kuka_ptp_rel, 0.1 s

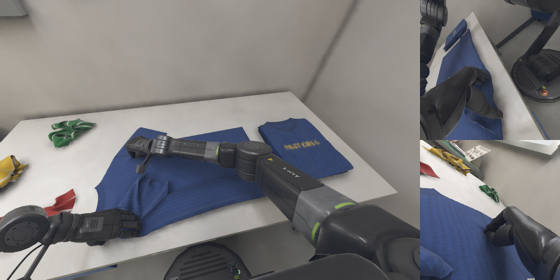R joints 65 -2 -85 61 40 -21 25, 552 222 815, 25 35 -90, 52 74 43, 0, tips 13 45 122, 21 48 125, 5 49 125, -12 47 122, -28 49 109. L joints 24 84 -51 133 94 -45 -53, 239 232 817, 0 -1 -100, -4 100 -1, 89, tips 15 4 125, 21 -101 126, 3 -100 125, -12 -95 122, -28 -96 106. Torso joints 276. Base. Head -12 45. Camera 97 -14 1364, 65 -15 -74, -21 -98 1

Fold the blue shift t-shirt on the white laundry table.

L: GRIP(88.7)
